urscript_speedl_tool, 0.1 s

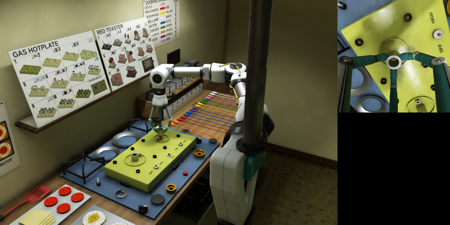R -50 788 1401, 0 100 0, 5 0 -100, 27, tips 0 -20 199, 17 10 199, -17 9 200. Base. Camera 914, 0 44 90, 100 1 0

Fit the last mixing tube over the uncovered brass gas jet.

speedl(in_tool([-0.002, 0.005, 0.041, -0.06, -0.07, 0.00]), a=5)
rq_move(238)
set_thumb([0.000, 0.000, 0.000])
set_index([0.000, 0.000, 0.000])
set_middle([0.000, 0.000, 0.000])
set_base([0.000, 0.000, 0.00])
